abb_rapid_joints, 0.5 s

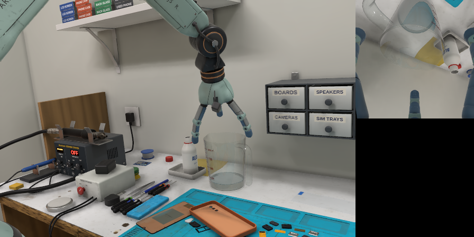R joints 20 29 95 27 35 -129, 566 -148 958, 34 11 -94, -1 99 11, 142, tips 0 -81 147, 70 41 147, -71 41 147. Torso joints 270. Camera -174 -573 1147, 78 60 -18, 60 -80 -9
MoveAbsJ [19.6,28.9,94.8,26.9,34.8,-129.2], vmax, fine, tool0;
g_MoveTo 142.1;
Set_thumb [0.0,-81.5,146.5];
Set_index [70.5,40.8,146.5];
Set_middle [-71.0,40.9,146.6];
Set_torso [270.4];

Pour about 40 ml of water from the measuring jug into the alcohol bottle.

MoveAbsJ [18.7,35.1,93.0,29.8,30.5,-131.9], vmax, fine, tool0;
Set_thumb [0.0,-82.0,146.4];
Set_index [70.8,41.0,146.4];
Set_middle [-70.7,40.8,146.2];
